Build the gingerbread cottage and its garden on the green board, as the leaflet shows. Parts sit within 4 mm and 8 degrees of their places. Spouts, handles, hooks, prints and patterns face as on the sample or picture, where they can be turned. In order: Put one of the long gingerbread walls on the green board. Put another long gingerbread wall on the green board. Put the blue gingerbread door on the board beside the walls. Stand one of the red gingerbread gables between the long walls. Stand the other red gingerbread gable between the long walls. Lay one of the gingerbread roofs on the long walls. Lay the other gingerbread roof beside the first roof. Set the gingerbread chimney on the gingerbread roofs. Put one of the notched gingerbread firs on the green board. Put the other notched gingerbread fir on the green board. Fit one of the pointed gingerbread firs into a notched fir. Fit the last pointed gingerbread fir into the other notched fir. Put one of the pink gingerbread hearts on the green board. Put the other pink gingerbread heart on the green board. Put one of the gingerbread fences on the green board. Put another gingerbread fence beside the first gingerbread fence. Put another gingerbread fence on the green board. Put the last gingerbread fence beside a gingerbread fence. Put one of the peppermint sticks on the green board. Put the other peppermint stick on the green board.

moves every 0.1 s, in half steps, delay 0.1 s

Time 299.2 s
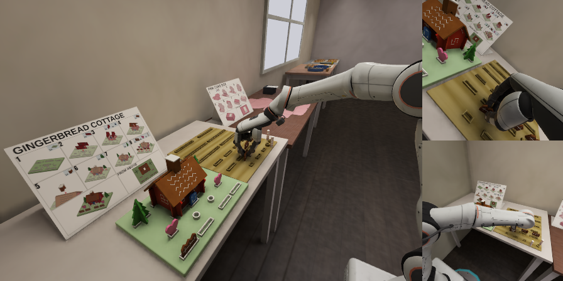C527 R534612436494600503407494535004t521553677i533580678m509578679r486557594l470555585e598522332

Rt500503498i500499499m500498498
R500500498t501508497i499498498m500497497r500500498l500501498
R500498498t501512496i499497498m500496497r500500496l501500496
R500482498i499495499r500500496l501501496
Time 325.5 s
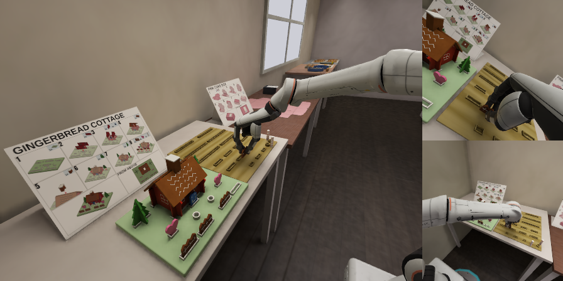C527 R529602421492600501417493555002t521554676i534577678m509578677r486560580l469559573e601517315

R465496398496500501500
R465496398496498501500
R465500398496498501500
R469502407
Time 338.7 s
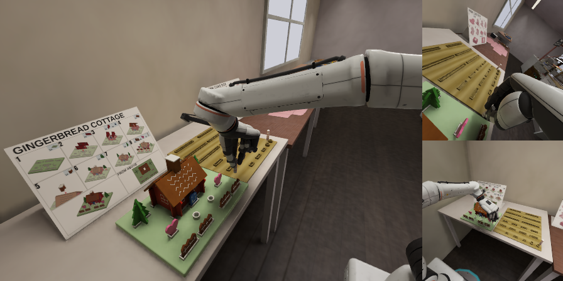C527 R512595387503600506556494583001t522556676i534576678m509579678r486560579l469560572e586518307

R432496418
R434498418
R432500416
R434500418
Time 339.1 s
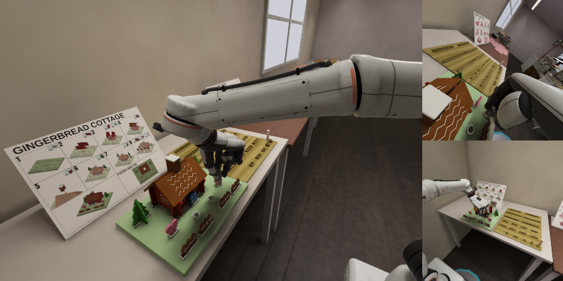C527 R497594369503600506556494583001t522556676i534576678m509579678r486560579l469560572e578520305

R436502425
R444506435
R460508450
R476508468
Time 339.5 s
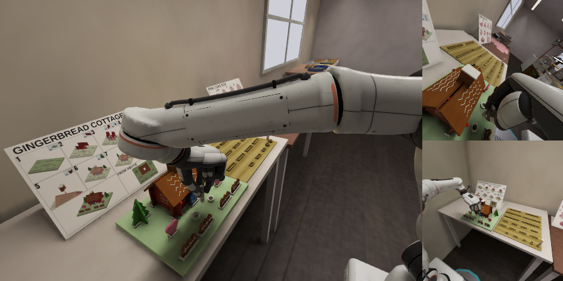C527 R484595353503600505556494583001t522556676i534576678m509579678r486560579l469560572e569524303

R489508485
R497506495
R500502498
hold
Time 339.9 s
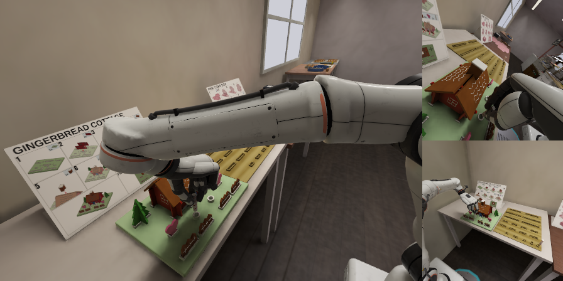C527 R481597350503600505555495583001t522556676i534576678m509579678r486560579l469560572e567525302

hold
Rt499508497i499497499m500494497r500501500
hold
hold
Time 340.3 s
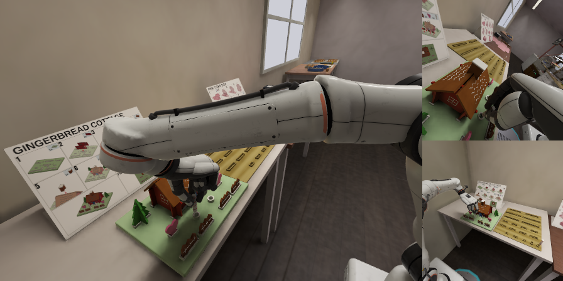C527 R481597350503600504555495583001t522555676i534576678m509579677r486561580l469560573e567525302

hold
Rt499505498i499498499m500496498
R505498503t499505499
Ri499499500
hold
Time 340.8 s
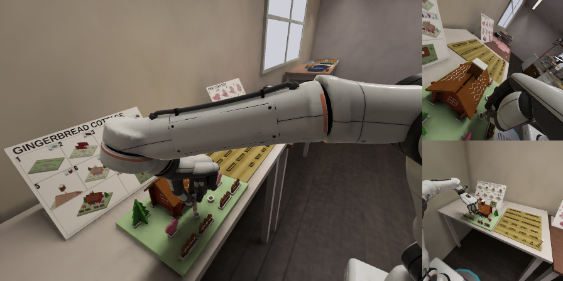C527 R481597350503600504555495583001t521555676i534575678m509579677r486561580l469560573e567525303

hold
hold
hold
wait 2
R502510500501500504500
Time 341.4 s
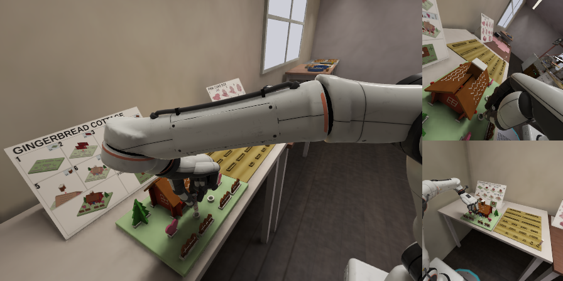C527 R481597350502600504555495583001t521555677i533576678m509579677r486561580l469560573e567525303

R502520500503500507500
R502524498501500506500
R502520498t500507498i500497499
R504518501t500506498i500498499
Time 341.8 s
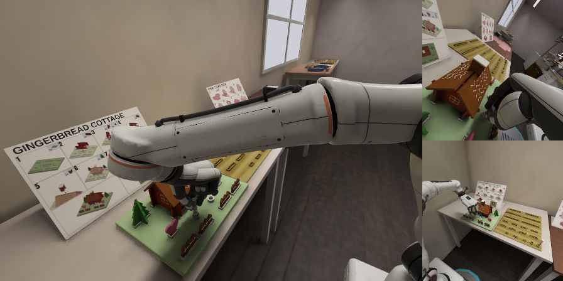C527 R481602350499600505556496583001t521555677i534576678m509579677r486561580l469560573e569524302

R504514501l501499500
R502510500
R502504500
R502502500
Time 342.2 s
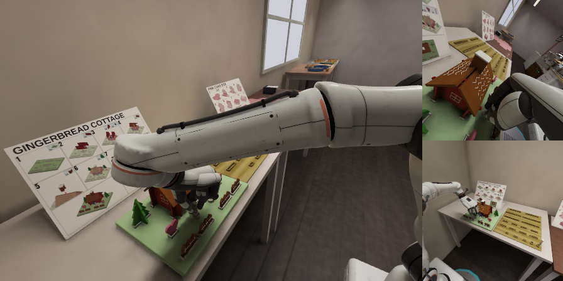C527 R481605350499600505556496583001t522555676i534576678m509579677r486561580l469559573e568524302

hold
hold
R502498500t500503499i500499500m500498499
R502496500t500500501i500501500m500499500
Rt500499500m500501500
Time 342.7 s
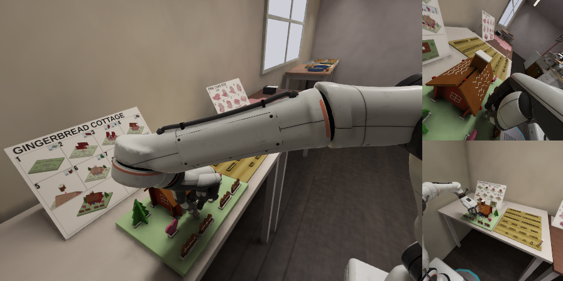C527 R481605350499600505556496583002t522555676i534576678m509579677r486561580l469559573e568524302

Rt500499500i500502500m500502500
Rt500498499i500502500m500503500
Rt500497500i500503500m500503500
Rt500492500i501513500m500509500r500499502l500499502
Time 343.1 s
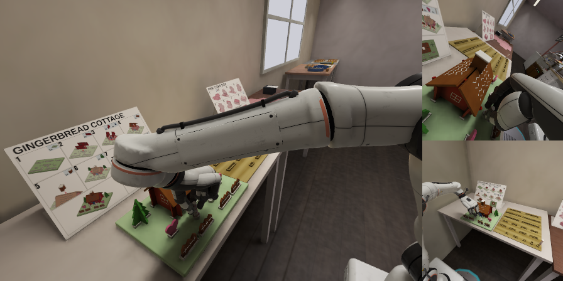C527 R481605350499600505556496583006t522553676i534578678m509582677r486561580l469559573e568524302

Rt500490500i500513500m500510500r500497509l501497508
Rt500492500m500507500r500499507l500499506
Ri499503500r500499503l500499503
Rt500498500r500500503l500500502
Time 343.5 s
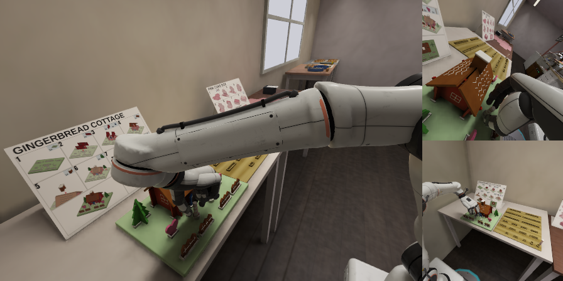C527 R481605350499600505556496583028t521543677i534591678m509592677r486559587l469557579e568524302

hold
R504494501r500501504l501500502
R504478501r500500503l501500502
R505458505r500500503l501500502
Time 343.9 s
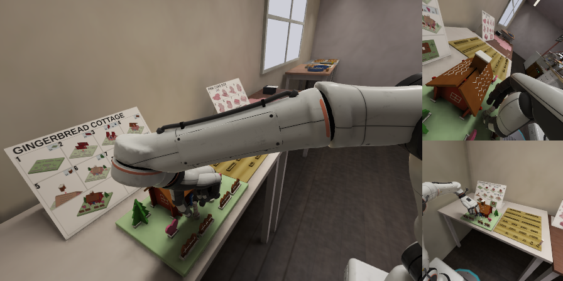C527 R481604350499600505556496583029t521541676i534592678m509592677r486559591l469557581e569524302

R516444520r500499502l500500502
R530440539l500499502
R546456561r500499501
R557476578l501499501
